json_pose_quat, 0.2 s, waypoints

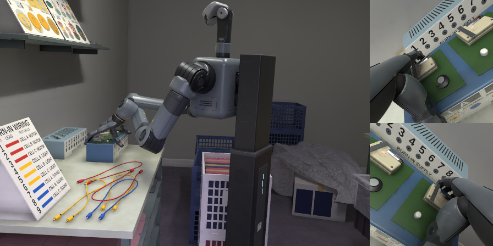R 716 -91 892, -3 -2 -100, 87 49 -4, 96, tips 17 -37 106, 31 123 112, 6 126 112, -20 126 108. L 576 132 889, 1 -2 -100, -88 -48 0, 96, tips 17 27 113, 33 -136 101, 6 -135 106, -21 -136 100. Base. Camera -669 1525 1307, 50 -85 -16, -86 -51 4
{"right": {"position": [0.716, -0.091, 0.892], "rotation": [0.008, -0.504, -0.863, 0.019], "gripper": 0.096, "thumb": [0.017, -0.037, 0.106], "index": [0.031, 0.123, 0.112], "middle": [0.006, 0.126, 0.112], "ring": [-0.020, 0.126, 0.108]}, "left": {"position": [0.576, 0.132, 0.889], "rotation": [0.005, 0.861, -0.508, 0.007], "gripper": 0.096, "thumb": [0.017, 0.027, 0.113], "index": [0.033, -0.136, 0.101], "middle": [0.006, -0.135, 0.106], "ring": [-0.021, -0.136, 0.100]}, "base": [0.000, 0.000, 0.000]}

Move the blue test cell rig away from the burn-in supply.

{"right": {"position": [0.717, -0.092, 0.873], "rotation": [0.006, -0.485, -0.874, 0.013], "thumb": [0.018, -0.022, 0.115], "index": [0.031, 0.121, 0.113], "ring": [-0.020, 0.125, 0.108]}, "left": {"position": [0.563, 0.123, 0.875], "rotation": [0.006, 0.867, -0.498, 0.000], "thumb": [0.017, 0.025, 0.114], "index": [0.031, -0.125, 0.110], "middle": [0.006, -0.127, 0.110], "ring": [-0.021, -0.130, 0.104]}}
